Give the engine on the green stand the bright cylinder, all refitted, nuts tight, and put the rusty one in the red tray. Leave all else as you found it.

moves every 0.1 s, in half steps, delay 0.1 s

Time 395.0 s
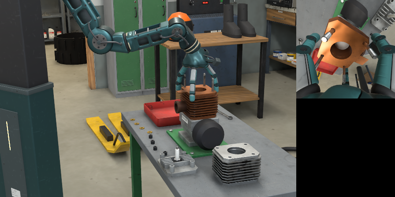C517 R538613639500600500404500472143t500420653i569540652m431540653e456563639

Rt500502500i498499500m502499500
Rt500508500i493496500m507496500
Rt500511500i490494500m510494500
Rt500509500i490494500m509495500
Rt500499500i499500500m501500500
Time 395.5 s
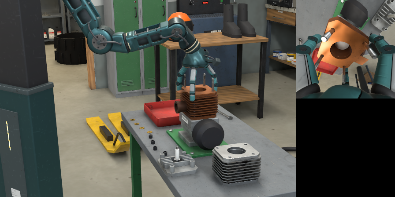C517 R538613639500600500404500472130t500427653i563536653m436537653e456563639

Rt500514503i478487503m522487503
Rt500533501i455474496m545474497
R500500500t500547496i440465485m561465486
Rt500547496i441466485
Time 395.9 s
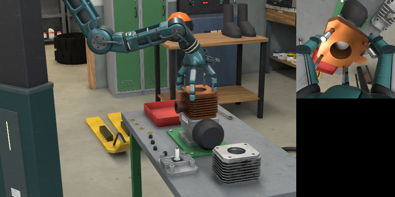C517 R538612639500600500404500472126t500428653i561535653m438536653e456564639

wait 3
R500494500
R497486499501500497500
R497478499
R497468499
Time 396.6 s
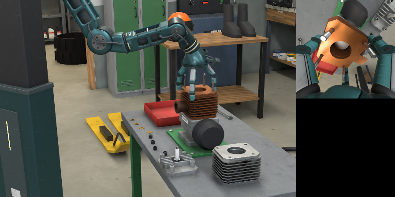C517 R538612639501600500404501472125t500428653i560535653m439535653e455564639

R497460499
R497454499
R498452501
R500438500
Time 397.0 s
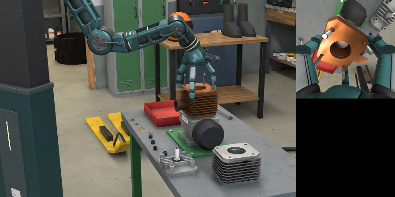C517 R537610639500600500404500472125t500428653i560535653m439535653e455564639

R500438500
R500444500
R498452501
R500458500
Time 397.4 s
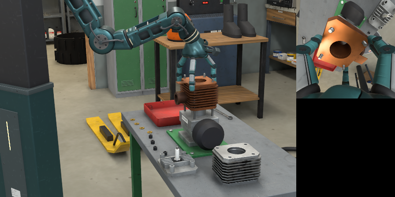C517 R537603639500600500404500472124t500427653i560534653m440535654e456563639

R499468498
hold
hold
hold
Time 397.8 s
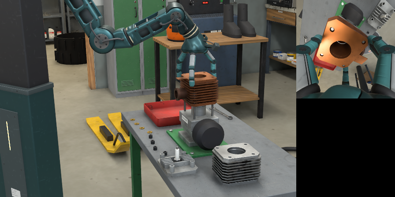C517 R537600639501600499404501472124t500427653i560534653m439535654e457563639

R500472500
R500464500
R499460498
R499462498
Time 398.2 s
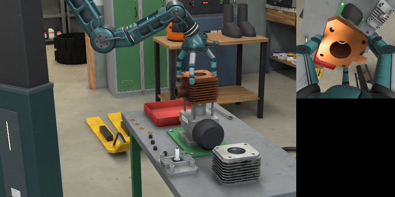C517 R537597639501600499404500472124t500428653i560534653m439535654e458563639

R499470498
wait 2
R499482498
R499480498
R499472498
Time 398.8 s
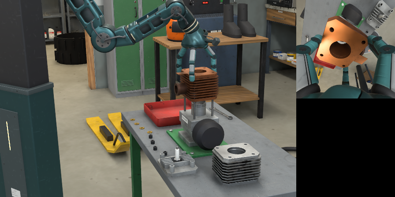C517 R537595639501600499404500472124t500428653i560534653m439535654e458562639

R499464498
R499462498
R499462498
hold
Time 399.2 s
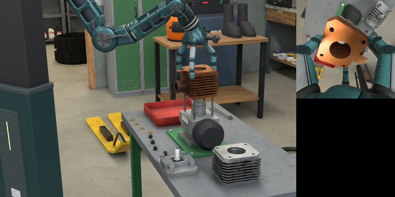C517 R537592639501600499404500472124t500428653i560534653m439535654e459561639

hold
hold
R499472498
R499462498
